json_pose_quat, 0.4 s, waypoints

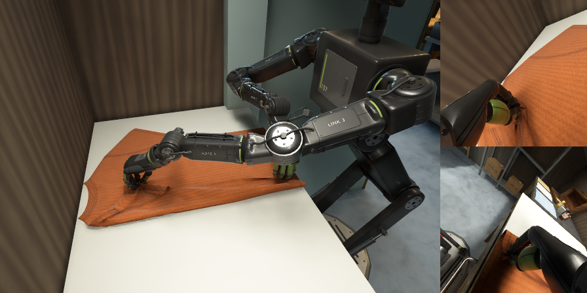R 256 73 153, 1 0 -100, 2 100 0, 0, tips 12 42 124, 22 51 126, 5 53 127, -13 50 122, -29 52 110. L 727 -1 159, 16 -8 -98, -87 46 -17, 0, tips 17 -40 125, 22 -54 127, 4 -49 125, -13 -51 122, -28 -53 110. Base. Camera 633 731 800, -18 -79 -59, -97 23 -1
{"right": {"position": [0.256, 0.073, 0.153], "rotation": [0.003, 0.011, 1.000, 0.000], "gripper": 0.000, "thumb": [0.012, 0.042, 0.124], "index": [0.022, 0.051, 0.126], "middle": [0.005, 0.053, 0.127], "ring": [-0.013, 0.050, 0.122], "little": [-0.029, 0.052, 0.110]}, "left": {"position": [0.727, -0.001, 0.159], "rotation": [0.047, -0.516, 0.852, -0.074], "gripper": 0.000, "thumb": [0.017, -0.040, 0.125], "index": [0.022, -0.054, 0.127], "middle": [0.004, -0.049, 0.125], "ring": [-0.013, -0.051, 0.122], "little": [-0.028, -0.053, 0.110]}, "base": [0.000, 0.000, 0.000]}

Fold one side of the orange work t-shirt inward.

{"right": {"position": [0.257, 0.066, 0.152], "gripper": 0.045, "thumb": [0.016, 0.017, 0.124], "index": [0.021, 0.077, 0.125], "middle": [0.004, 0.076, 0.125], "ring": [-0.012, 0.075, 0.121], "little": [-0.028, 0.078, 0.110]}, "left": {"position": [0.725, -0.008, 0.158], "rotation": [0.046, -0.516, 0.852, -0.074], "gripper": 0.054, "thumb": [0.015, -0.012, 0.124], "index": [0.021, -0.081, 0.125], "middle": [0.004, -0.081, 0.125], "ring": [-0.013, -0.081, 0.122], "little": [-0.028, -0.083, 0.109]}}
